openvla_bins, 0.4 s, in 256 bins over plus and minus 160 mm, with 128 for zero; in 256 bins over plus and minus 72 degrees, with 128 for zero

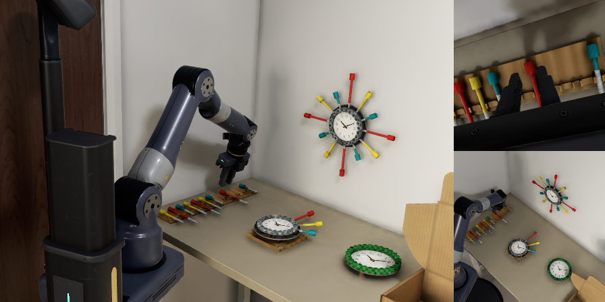R -5 106 2051, -27 81 52, 72 -19 67, 24. Camera 1607, 4 -95 -31

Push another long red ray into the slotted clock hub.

125 137 134 128 128 128 56
